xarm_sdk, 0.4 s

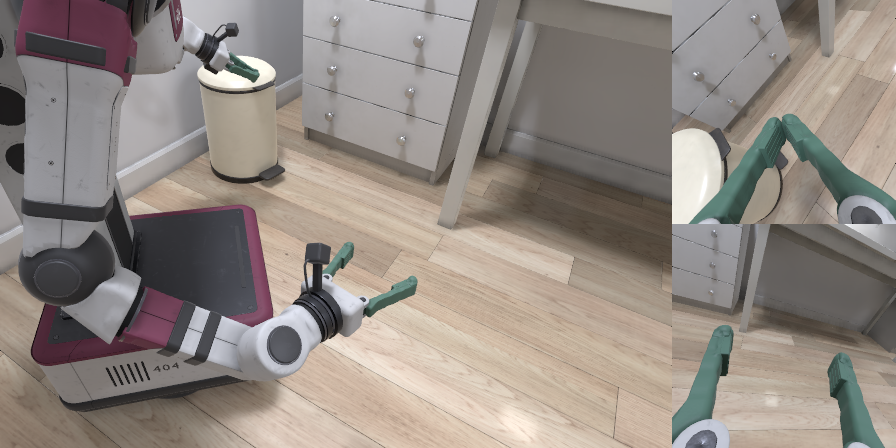R 356 -289 455, 82 57 -10, 58 -81 7, 100. L 252 453 458, 81 10 -58, 6 -99 -9, 0. Camera 157 -709 926, 23 73 -65, 97 -25 6
right.set_servo_cartesian([355.6, -289.1, 454.9, 143.4, -82.9, 71.6])
right.set_gripper_position(850)
left.set_servo_cartesian([252.2, 452.6, 457.8, -170.8, -54.3, -4.1])
left.set_gripper_position(0)

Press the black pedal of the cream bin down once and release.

right.set_servo_cartesian([355.6, -289.0, 454.9, 143.4, -83.0, 71.6])
left.set_servo_cartesian([271.6, 505.2, 435.6, -188.3, -47.2, 40.0])
left.set_gripper_position(3)
